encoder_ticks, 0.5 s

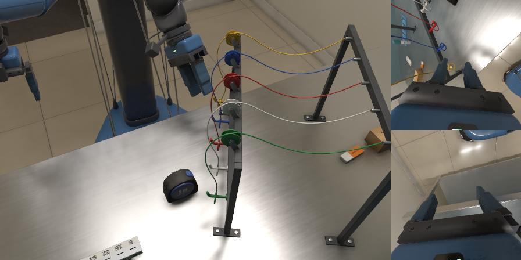R joints 27 -8 122 0 -109 -27, 356 -358 95, 8 -5 -100, 0 100 -5, 94. L joints -33 0 109 -29 -83 143, 504 70 112, 58 19 -79, -72 -33 -61, 40. Torso joints 772. Base. Camera 1057 -152 659, -61 23 -76, 35 94 0
2357,1953,3439,2044,812,1737,94,1676,2046,3283,1720,1102,3674,40,772,0,0,2048

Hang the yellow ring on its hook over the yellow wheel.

2357,1953,3440,2044,811,1737,94,1587,2096,3376,1682,936,3661,40,772,0,0,2048
